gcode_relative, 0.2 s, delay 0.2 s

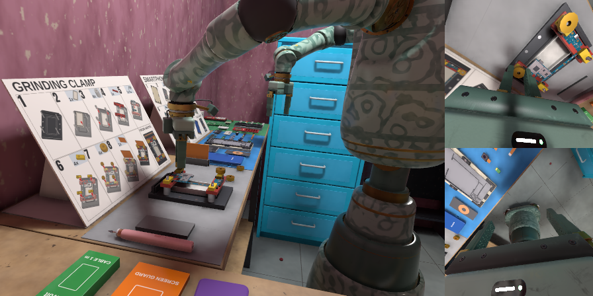R 446 -44 149, 0 0 -100, 0 -100 0, 110. L 362 507 67, 0 0 -100, -87 49 0, 22. Base. Camera -208 950 310, 67 -70 -27, -71 -70 7

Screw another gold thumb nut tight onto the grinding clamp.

T2 G91 G1 X0.0 Y0.0 Z0.0 A0.0 B0.0 C0.0 S35.3
